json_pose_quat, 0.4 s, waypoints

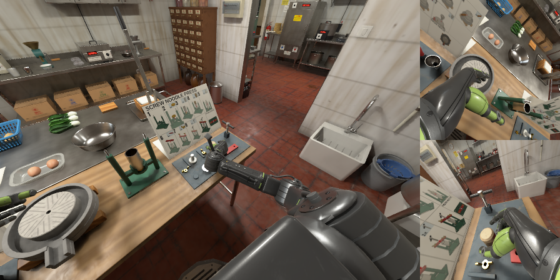R 563 -358 50, 83 -3 -55, -4 -100 -1, 41, tips 15 8 124, 15 86 126, 6 43 74, -10 40 66, -22 39 59. L 470 258 269, 44 -77 -46, -57 -64 51, 96, tips 15 12 123, 21 -106 124, 4 -106 125, -13 -107 122, -28 -104 102. Base. Camera 93 -43 607, 62 -39 -68, -53 -85 0
{"right": {"position": [0.563, -0.358, 0.050], "rotation": [0.004, 0.881, -0.021, 0.473], "gripper": 0.041, "thumb": [0.015, 0.008, 0.124], "index": [0.015, 0.086, 0.126], "middle": [0.006, 0.043, 0.074], "ring": [-0.010, 0.040, 0.066], "little": [-0.022, 0.039, 0.059]}, "left": {"position": [0.470, 0.258, 0.269], "rotation": [0.384, 0.835, -0.183, 0.349], "gripper": 0.096, "thumb": [0.015, 0.012, 0.123], "index": [0.021, -0.106, 0.124], "middle": [0.004, -0.106, 0.125], "ring": [-0.013, -0.107, 0.122], "little": [-0.028, -0.104, 0.102]}, "base": [0.000, 0.000, 0.000]}

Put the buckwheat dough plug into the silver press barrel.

{"right": {"position": [0.565, -0.358, 0.050], "gripper": 0.036, "thumb": [0.015, 0.012, 0.124], "index": [0.015, 0.081, 0.125], "ring": [-0.010, 0.040, 0.065], "little": [-0.021, 0.039, 0.059]}}
